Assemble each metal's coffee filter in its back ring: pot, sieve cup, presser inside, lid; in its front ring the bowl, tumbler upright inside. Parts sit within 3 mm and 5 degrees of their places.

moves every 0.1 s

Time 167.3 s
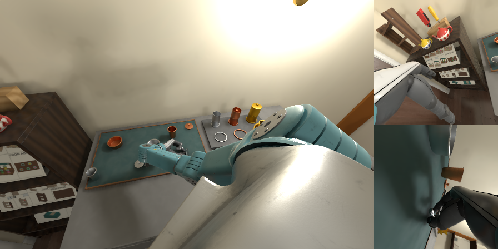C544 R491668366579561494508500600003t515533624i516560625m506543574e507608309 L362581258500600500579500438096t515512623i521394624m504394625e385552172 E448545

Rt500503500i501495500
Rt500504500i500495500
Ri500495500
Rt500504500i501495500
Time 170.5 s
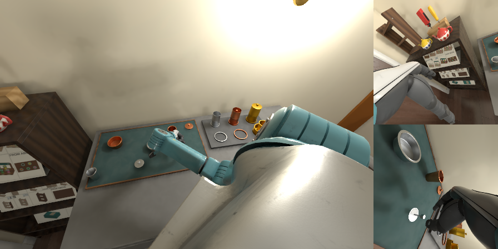C544 R492652366555584502487506599017t515524624i515569626m506544574e530614305 L362581258500600500579500438096t515512623i521394624m504394625e385552172 E448545

R506495499497491517500
R506495500497491516500
R506495500497491516500
R507496500496491516500
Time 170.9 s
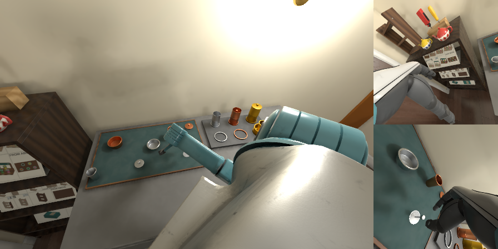C544 R494651366533594503473506596017t515524624i515569626m506544574e543614301 L362581258500600500579500438096t515512623i521394624m504394625e385552172 E448545

R508497500496491516500
R507499500497491516500
R506501500497492516500
R505503501497493514500
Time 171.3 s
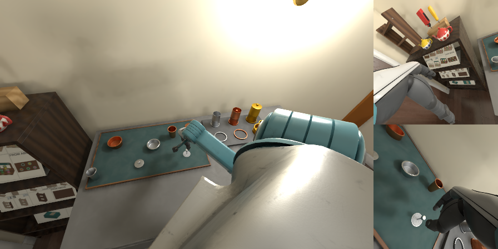C544 R496651366511599501460503592017t515524624i515569626m506544574e555612298 L362581258500600500579500438096t515512623i521394624m504394625e385552172 E448545

R504504501498494512500
R503506501499495509500
R502509500
R500510499499499502500
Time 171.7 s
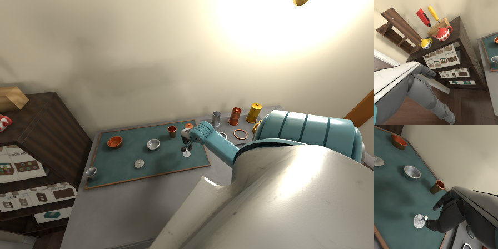C544 R496653366500600500455500589017t515524624i515569626m506544574e561611296 L362581258500600500579500438096t515512623i521394624m504394625e384552172 E448545

hold
R500502500
hold
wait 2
R500504500t500505500i500495500
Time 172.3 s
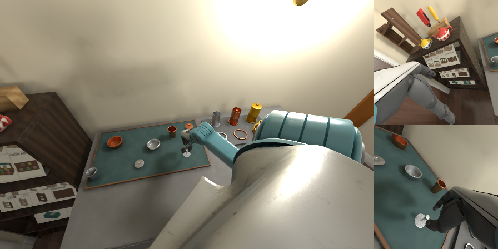C544 R496654366500600500455500589017t515524624i515569626m506544574e561611296 L362581258500600500579500438096t515512623i521394624m504394625e385552172 E448545

R500509500
R500511500501501500500t500505500i500495500
R500511500t500504500i500495500
R501509499t500504500i500495500
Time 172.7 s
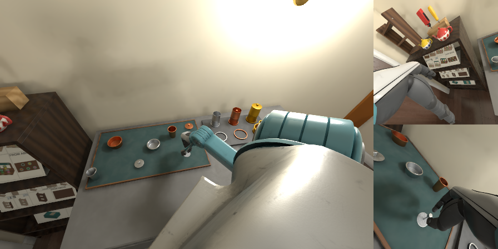C544 R496659366500600500455500590008t515530624i515563626m506544574e560611295 L362581258500600500579500438096t515512623i521394624m504394625e385552172 E448545

R500507499i501495500
R500504500t500504500i501494500
Rt500504500i501495500
Rt500504500i501494500
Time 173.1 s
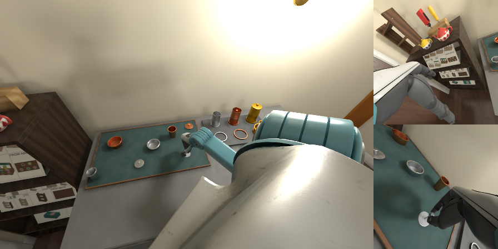C544 R496660366500600500455499589002t515534625i516558626m506544574e560611294 L362581258500600500579500438096t515512623i521394624m504394625e385552172 E448545

Rt500501500i500496499
Rt501506498i501492497m500500499
Rt501510496i502489495m500500497
Rt501512496i502489496
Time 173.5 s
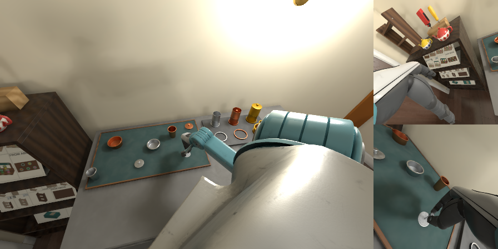C544 R496660366500600500455499589001t515534624i517555625m506544572e560611294 L362581258500600500579500438096t515512623i521394624m504394625e385552172 E448545

Rt501513496i502489496m500500497
Rm500500497
Rm500500497
R500497500i501488496m500500497
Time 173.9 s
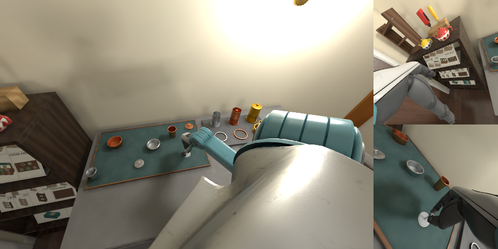C544 R496660366500600500455499590000t515534624i517556626m506544569e560611294 L362581258500600500579500438096t515512623i521394624m504394625e385552172 E448545

R500493500
R500488500m500500497
R500485500
R500484500
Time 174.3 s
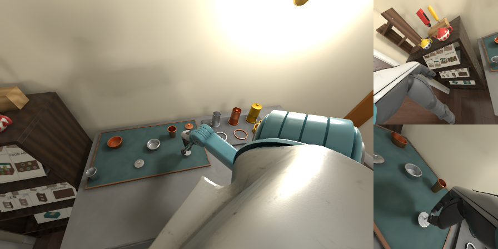C544 R496655366500600501455499590000t515534624i516556626m507544566e561611295 L362581258500600500579500438096t515512623i521394624m504394625e385552172 E448545

R500486500m500500497
R500492500
hold
hold
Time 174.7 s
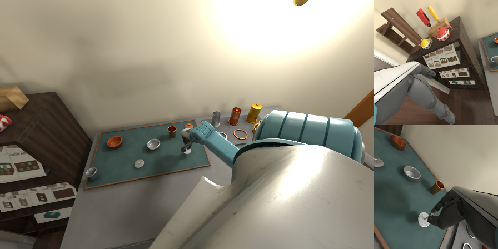C544 R496652366500600501455499590000t515534624i516556626m507544563e561611295 L362581258500600500579500438096t515512623i521394624m504394625e385552172 E448545

R501493502
R504485505500501499500
R510478513500503500500
R518477521500504500500
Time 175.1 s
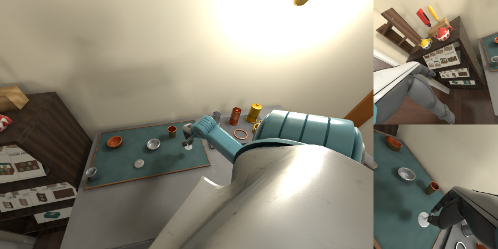C544 R499646370500600501458500591000t515534624i516556626m507544563e562610298 L362581258500600500579500438096t515512623i521394624m504394625e385552172 E448545

R526479531501506500500
R532482538501507500500
R535484542501508501500
R536485543501508501500
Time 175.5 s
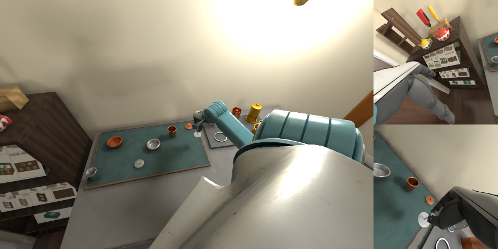C544 R512638386499600502467498594000t515534624i516556626m507544563e565606306 L362581258500600500579500438096t515512623i521394624m504394625e385552172 E448545

R536486543501508500500
R535486543501508500500
R535485542501508500500
R535485542501508500500
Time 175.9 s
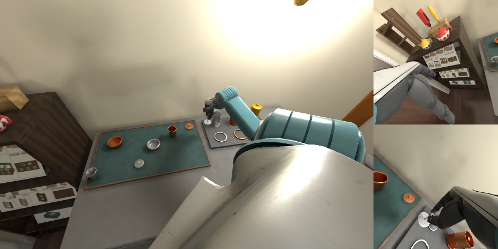C544 R527633403499600502478498598000t515534624i516556626m507544563e567601315 L362581258500600500579500438096t515512623i521394624m504394625e385552172 E448545

R534486541502508500500
R532488538502507500500
R527494532501505500500
R521501525501504500500
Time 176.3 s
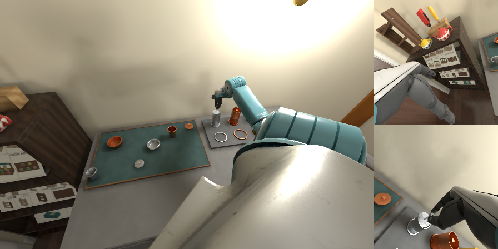C544 R539629418499600504487496599000t515535624i516556626m507544563e567594324 L362581258500600500579500438096t515512623i521394624m504394625e385552172 E448545

R512508514
R505511505
R500508501
hold
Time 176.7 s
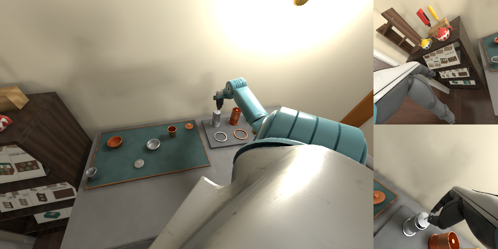C544 R541632421499600504488496599000t515535624i516556626m507544563e566594326 L362581258500600500579500438096t515512623i521394624m504394625e385552172 E448545

hold
R500500499
hold
R500500500
hold
R500501500
